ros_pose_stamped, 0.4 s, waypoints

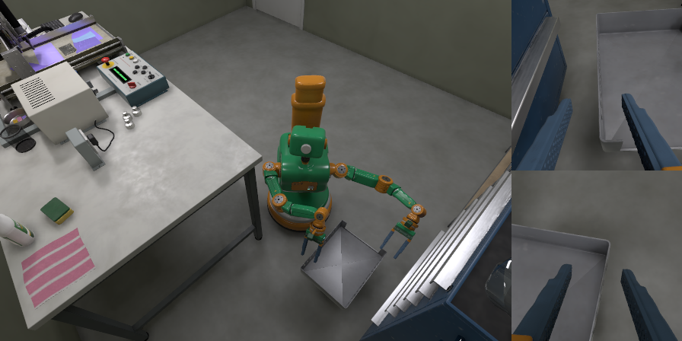R 484 12 377, 52 -19 -83, -55 -82 -16, 56. L 454 374 386, 64 -55 -54, -64 -77 2, 56. Camera 947 -127 1663, -60 -9 -80, -6 100 -7
right_pose: {position: {x: 0.4843, y: 0.0117, z: 0.3769}, orientation: {x: 0.910, y: -0.299, z: 0.287, w: 0.009}}
right_gripper: {position: 0.0560}
left_pose: {position: {x: 0.4535, y: 0.3744, z: 0.3856}, orientation: {x: 0.827, y: -0.293, z: 0.447, w: 0.173}}
left_gripper: {position: 0.0560}

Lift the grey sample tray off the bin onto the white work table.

right_pose: {position: {x: 0.4843, y: 0.0118, z: 0.3319}, orientation: {x: 0.898, y: -0.343, z: 0.274, w: 0.029}}
right_gripper: {position: 0.0460}
left_pose: {position: {x: 0.4643, y: 0.3601, z: 0.3456}, orientation: {x: 0.825, y: -0.297, z: 0.451, w: 0.169}}
left_gripper: {position: 0.0410}
